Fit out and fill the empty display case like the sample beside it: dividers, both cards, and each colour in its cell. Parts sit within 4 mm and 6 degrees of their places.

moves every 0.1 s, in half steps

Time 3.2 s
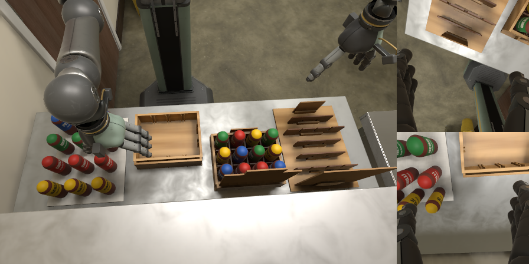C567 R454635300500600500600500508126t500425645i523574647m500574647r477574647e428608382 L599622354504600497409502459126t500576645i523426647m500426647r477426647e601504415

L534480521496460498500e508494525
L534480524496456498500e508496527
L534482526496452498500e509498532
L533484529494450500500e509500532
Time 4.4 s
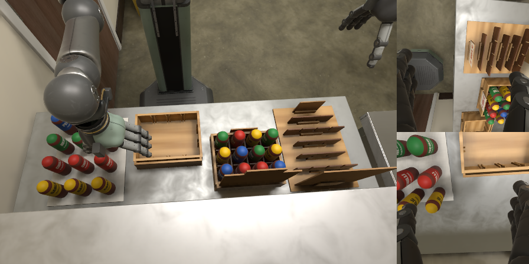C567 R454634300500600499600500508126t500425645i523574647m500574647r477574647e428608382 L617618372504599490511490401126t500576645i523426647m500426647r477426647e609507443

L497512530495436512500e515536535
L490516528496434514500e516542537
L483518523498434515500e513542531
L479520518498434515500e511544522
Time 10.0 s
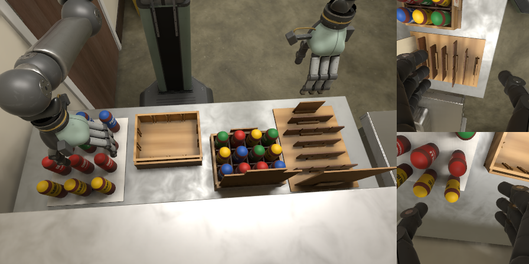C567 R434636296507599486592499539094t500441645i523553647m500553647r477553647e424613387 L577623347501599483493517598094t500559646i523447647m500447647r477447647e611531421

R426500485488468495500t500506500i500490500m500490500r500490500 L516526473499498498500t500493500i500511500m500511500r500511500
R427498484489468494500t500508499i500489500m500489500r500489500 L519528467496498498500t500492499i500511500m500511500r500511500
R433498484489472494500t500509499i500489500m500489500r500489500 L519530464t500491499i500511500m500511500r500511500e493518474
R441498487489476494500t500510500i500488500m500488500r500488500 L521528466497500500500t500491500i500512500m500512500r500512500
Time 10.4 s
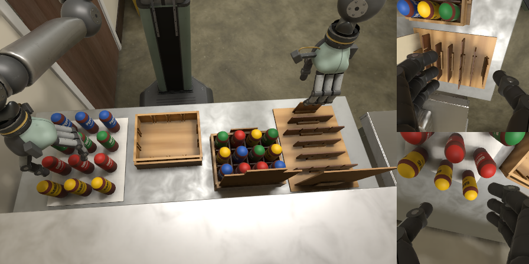C567 R419636291516597480581499558073t500449645i523540646m500540646r477540646e424612387 L581630339501598482493518598073t500551645i523460647m500460647r477460647e610533416

R457502493492482494500t500510500i500495500m500495500r500495500 L521530466496500498500t500490500i500512500m500512500r500512500
R470506497495486497500t500510500i500495500m500495500r500495500 L521530463494500500500t500490500i500512500m500512500r500512500
R483502499t500510500i500496500m500496500r500496500 L524530463494500500500t500490500i500512500m500512500r500512500
Rt500510500 L524530463t500490500i500512500m500512500r500512500
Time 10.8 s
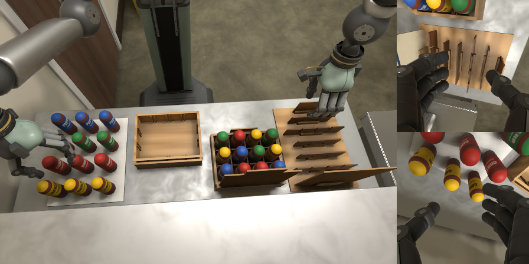C567 R414637290520596478576499565056t500460645i523534646m500534646r477534646e424611385 L587637331502598479493521597048t500540645i523475647m500475647r477475647e608536411

R497498503500500500500t500503500 L523530462t500489500i500512500m500512500r500512500
Rt500511498i500493499m500493499r500493499 L521530463t500488500i500506500m500506500r500506500
Rt500502500i500499500m500499500r500499500 L521530463497498500500t500488500i500505500m500505500r500505500
Rt500503500i500499500m500499500r500499500 L521530463t500488500
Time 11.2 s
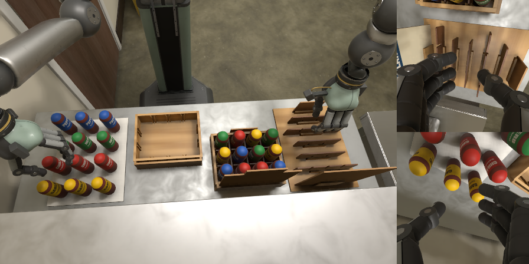C567 R414637290520596478576499565046t500466644i523530646m500530646r477530646e424611385 L593644322502598478492522597027t500528645i523483647m500483647r477483647e605538404

Ri500503501m500503501r500503501 L524530463t500487500
Ri500502500m500502500r500502500 L522530465t500496499i500503499m500503499r500503499
L521528466t500490496i500507498m500507498r500507498e472514458
L519526467t500497500i500500499m500500499r500500499
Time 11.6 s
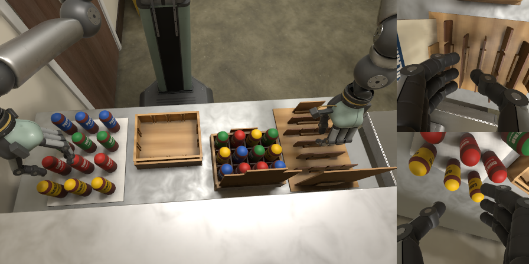C567 R414637290519596478576499565047t500467645i523532646m500532646r477532646e424611385 L598651314502598478492522597012t500518644i523488646m500488646r477488646e600542396

L518524469t500496500i500501500m500501500r500501500
L516524473t500493498i500502499m500502499r500502499
L516520476t500500501i500498501m500498501r500498501
L514518480t500501501
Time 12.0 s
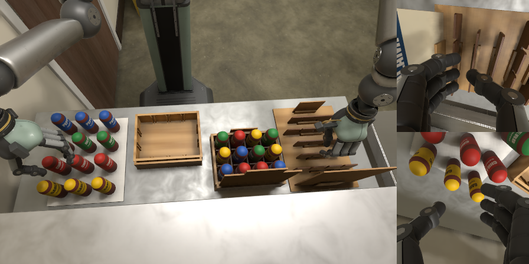C567 R414637290519596478576499565048t500467645i523532646m500532646r477532646e424611385 L602656308502597478492522597008t500514643i523488646m500488646r477488646e595546389

L511516482
L510514484
L506512489
L503510495
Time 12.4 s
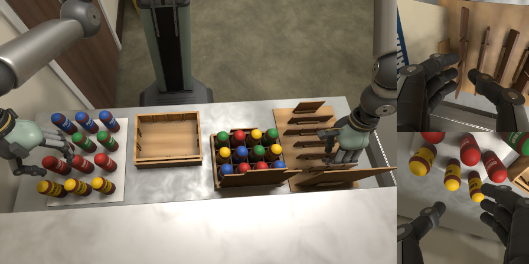C567 R414637290519596478576499565048t500467645i523532646m500532646r477532646e425611385 L604660304502597478492522597013t500516645i523485647m500485647r477485647e591550385

L502508499
L499506498
L500502500
L498500501
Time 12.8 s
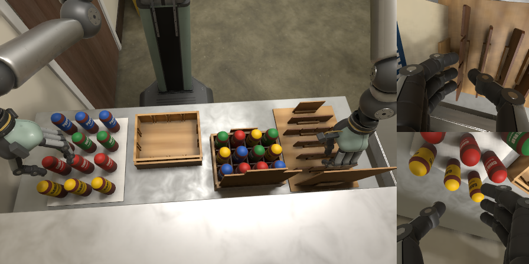C567 R414637290519596478576499565048t500467645i523532646m500532646r477532646e425611385 L605662303502597478492523597013t500516645i523485647m500485647r477485647e589552384

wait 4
L498496504
R498498504
L498496504
hold
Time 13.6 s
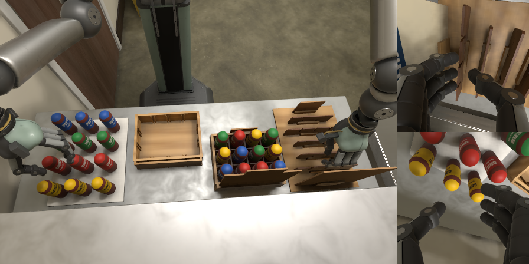C567 R414637291519596478576499565048t500467645i523532646m500532646r477532646e425611385 L605662303502597477492523597013t500516645i523485647m500485647r477485647e589552384

R497498503
hold
L497506497
L498522486500502500500
L499536480500504500500
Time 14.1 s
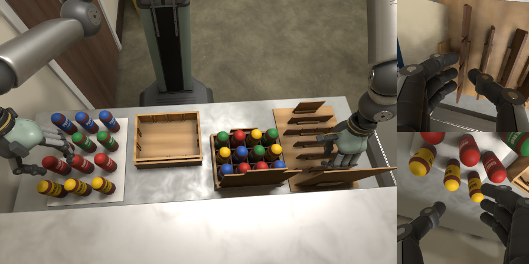C567 R414637291519596478576499565048t500467645i523532646m500532646r477532646e425611385 L605664301502597477493523597013t500516645i523485647m500485647r477485647e587555382

L499546487
L499544496
L497536503500500500500
L495522504
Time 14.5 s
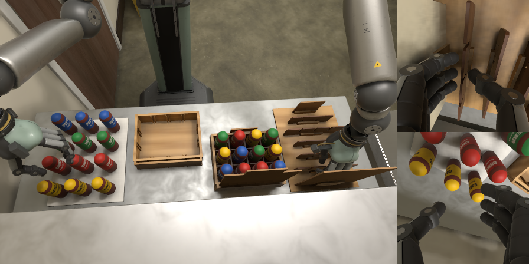C567 R414637290519596478576499565048t500467645i523532646m500532646r477532646e425611385 L605674299501598478494522597013t500516645i523485647m500485647r477485647e578565378

hold
hold
hold
hold
L498498504t500497500i500504500m500504500r500504500
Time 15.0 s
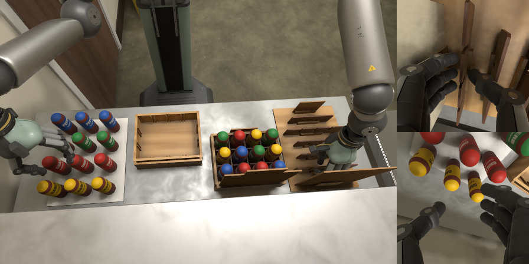C567 R414637291520596478576499565048t500467645i523532646m500532646r477532646e425611385 L605675299501598478494522597013t500516645i523485647m500485647r477485647e577567377

Lt500495500i500505500m500505500r500505500
L497498505i500506500m500506500r500506500
Lt500495500i500506500m500506500r500506500
Lt500495500i500506500m500506500r500506500
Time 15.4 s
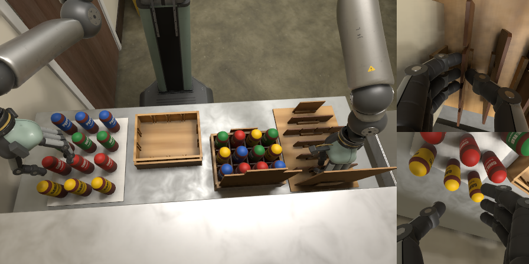C567 R414637291520596478576499565048t500467645i523532646m500532646r477532646e425611385 L605676299501598478494522597003t500512645i523491647m500491647r477491647e576567377

Lt500497500
Lt500491495i500505497m500505497r500505497
Lt500481490i500510495m500510495r500509495
Lt500474484i500514493m500513493r500513493
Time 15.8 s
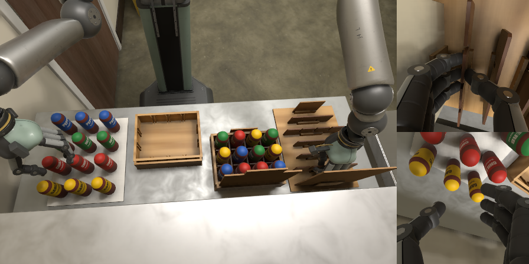C567 R414637290519596479576499565048t500467645i523532646m500532646r477532646e425611385 L605676299501598478494522597000t500509644i523493647m500493647r477493646e576567377

Lt500476485
Lt500476485i500514493m500514493r500514493
L497492505t500476486
L497478505
L497458505
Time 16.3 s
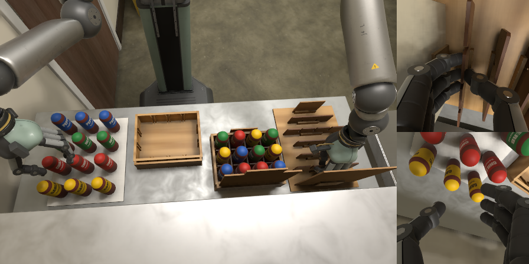C567 R414637290520596479576499565048t500467645i523532646m500532646r477532646e425611385 L605673299501598478494522597000t500509644i523493646m500493646r477493646e578565378

L497438508500506500500
L495424510500516500500
L489410520500532500500
L483406536502546499500
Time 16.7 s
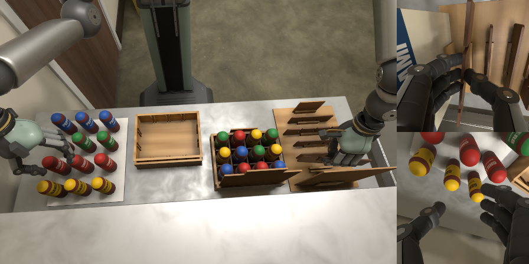C567 R414637290520596479576499565048t500467645i523532646m500532646r477532646e425611385 L604657302498597478510522597000t500509644i523493646m500493646r477493646e588552383

L478404548502554499500e551436546
L472406556503558500500e546440547
L469412564503558500500e542444551
L464418568503556500500e539460554
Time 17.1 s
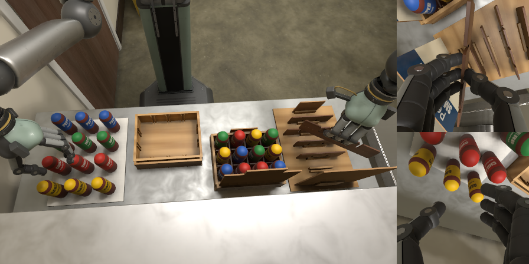C567 R414636291520596478576499565048t500467645i523532646m500532646r477532646e425612385 L598638314490598481549521584000t500509644i523493646m500493646r477493646e600538395

L457424564503554500500
L449434563503554500500
L435442556502554499500
L421450550502554499500
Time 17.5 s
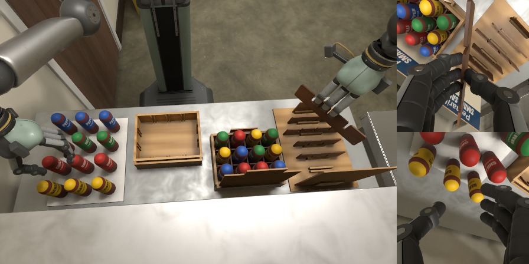C567 R414637291520596479576499565048t500467645i523532646m500532646r477532646e424610385 L586624327484598487579520558000t500509644i523493646m500493646r477493646e606531406

L409462542503554500500
L401474533503554500500
L394484521501556502500e474480461
L393492514500556500500e465478451
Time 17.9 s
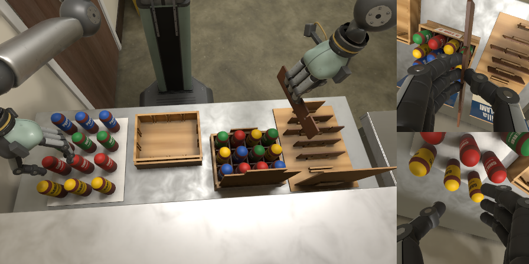C567 R414637291519596478576499565048t500467645i523532646m500532646r477532646e424611385 L564620333481598495596520521000t500509644i523493646m500493646r477493646e604527404

L392500509502556499500e459484440
L388506505500556500500e449488433
L389512501500554500500e440488428
L392516498500554500500
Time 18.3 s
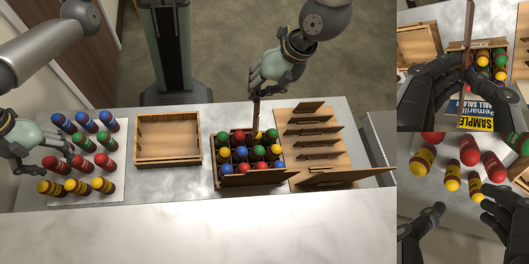C567 R414637291519596478576499565048t500467645i523532646m500532646r477532646e425611385 L541622333482598504596519480000t500509644i523493646m500493646r477493646e594524391

L391520491500556500500
L394526488500556500500
L396532484500554500500
L399536482498554501500
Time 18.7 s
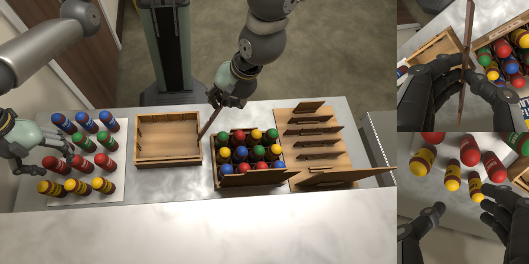C567 R414637290519596478576499565048t500467645i523532646m500532646r477532646e425611385 L518628329485598512580519443000t500509644i523493646m500493646r477493646e576525374

L402542479497554500500e391514439
L405546476497554500500e376518443
L410548475497554500500
L412556475498556501500
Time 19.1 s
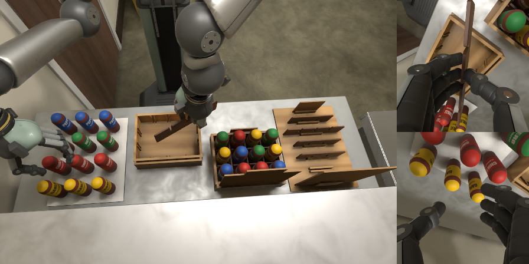C567 R414637291520596478576499565048t500467645i523532646m500532646r477532646e425611385 L498639323491598516549518415000t500509644i523493646m500493646r477493646e551529362

L422560478497552500500
L433564481497550500500e389560485
L453560488497542500500e414562495
L471556494498534501500e436562500
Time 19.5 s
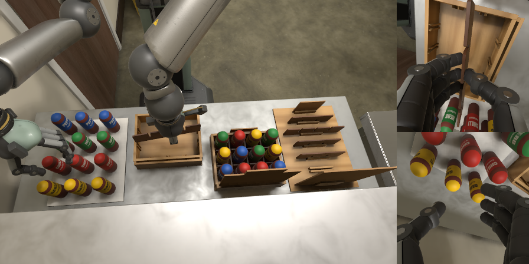C567 R413637290520596478576499565048t500467645i523532646m500532646r477532646e425611385 L485653319497598517517518403000t500509644i523493646m500493646r477493646e529540358

L486544496498524501500e457556503
L496532501497514500500e476544503
L500514503497508500500e489524502
hold
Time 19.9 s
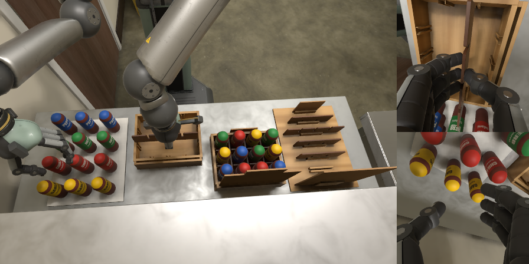C567 R413637291520596479576499565048t500467645i523532646m500532646r477532646e425611385 L484659318499599517507517402000t500509644i523493646m500493646r477493646e523549359

L503498503
hold
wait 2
L504498505
L505500503
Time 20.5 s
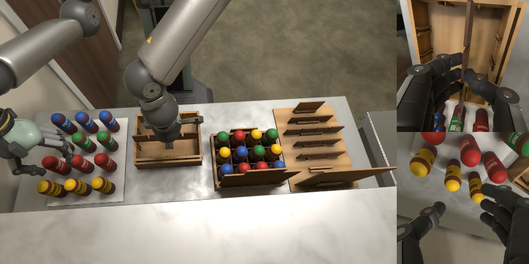C567 R413637290520596478576499565048t500467645i523532646m500532646r477532646e425611385 L484659318499599517507517402000t500509644i523493646m500493646r477493646e524549359

Lt500477487i500515493m500515493
hold
hold
L500504503502500499500
L501512502
